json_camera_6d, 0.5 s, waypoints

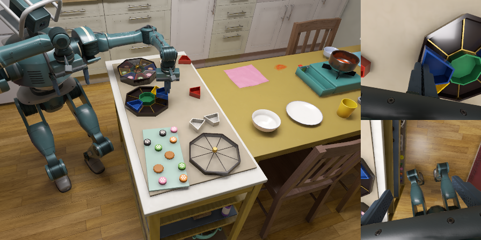R -428 -135 1086, -5 71 70, -78 40 -47, 110. L -65 -148 1366, -5 71 70, -99 3 -10, 2. Base. Camera 937, 5 -71 -70
{"right": {"position": [-0.428, -0.135, 1.086], "rotation": [0.619, 0.571, -0.539, -0.783, 0.404, -0.472], "gripper": 0.110}, "left": {"position": [-0.065, -0.148, 1.366], "rotation": [0.087, 0.702, -0.707, -0.995, 0.026, -0.097], "gripper": 0.002}, "base": [0.000, 0.000, 0.000]}

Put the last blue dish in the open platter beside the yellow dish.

{"right": {"position": [-0.428, -0.135, 1.086], "rotation": [0.619, 0.571, -0.539, -0.783, 0.404, -0.472], "gripper": 0.110}, "left": {"position": [-0.070, -0.145, 1.366], "rotation": [0.049, 0.700, -0.713, -0.997, -0.003, -0.071], "gripper": 0.000}, "base": [0.000, 0.000, 0.000]}
